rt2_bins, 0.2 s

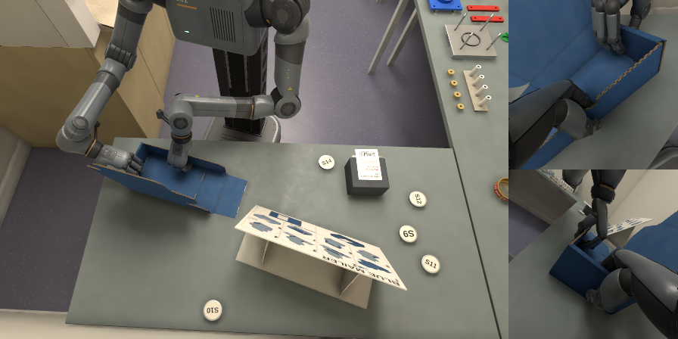R 504 -184 32, -1 24 -97, 0 97 24, 4, tips 16 38 122, 25 58 123, 6 59 123, -14 61 120. L 423 -40 21, -25 2 -97, -97 6 25, 0, tips 16 -39 123, 24 -54 123, 6 -54 123, -13 -52 121. Base. Camera 813 361 1020, -39 -13 -91, -30 95 -1

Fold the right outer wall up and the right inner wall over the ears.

0 128 129 127 121 129 128 254 128 128 128 128 128 128 128 128 128 128 128 128 128 128 129 127 117 128 255 127 134 130 128 124 129 128 126 129 128 126 128 128 128 128
